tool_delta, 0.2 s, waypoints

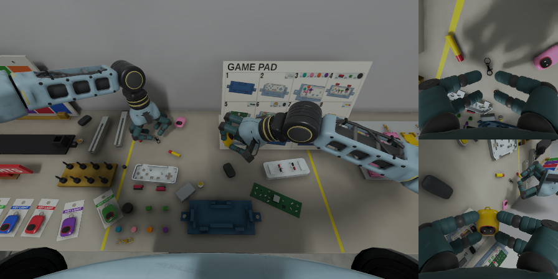R 50 444 300, -64 71 30, -64 -71 30, 22, tips 19 -20 108, 19 19 107, -19 18 107, -19 -18 107. L -188 508 356, 9 99 -15, 85 0 52, 17, tips 18 17 109, 19 -17 110, -19 -17 109, -19 17 109. Base. Head 0 56. Camera 1321, 0 83 56, 100 0 0

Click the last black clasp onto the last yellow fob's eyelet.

R500500500500500500485t500509495i500484485m500488494r500515488 L500499513500499499501t500500500i500501499m500500500r500500500 B500500500 E500500
